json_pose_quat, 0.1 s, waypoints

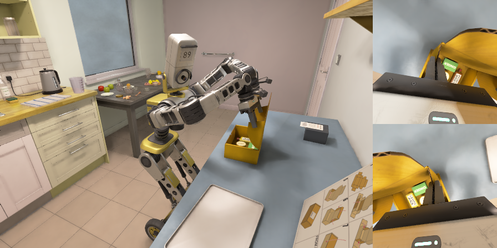R 503 -112 1050, 38 -7 -92, -19 -98 0, 3. L 500 97 1049, 38 9 -92, 22 -97 0, 3. Base. Camera 584 -982 1434, -40 82 -42, 90 43 -2
{"right": {"position": [0.503, -0.112, 1.050], "rotation": [0.018, 0.975, -0.093, 0.199], "gripper": 0.003}, "left": {"position": [0.500, 0.097, 1.049], "rotation": [0.023, -0.974, -0.110, -0.196], "gripper": 0.003}, "base": [0.000, 0.000, 0.000]}

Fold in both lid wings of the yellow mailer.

{"right": {"position": [0.503, -0.110, 1.047], "rotation": [0.025, 0.973, -0.126, 0.192], "gripper": 0.005}, "left": {"position": [0.500, 0.095, 1.049], "rotation": [0.028, -0.971, -0.141, -0.190], "gripper": 0.006}}
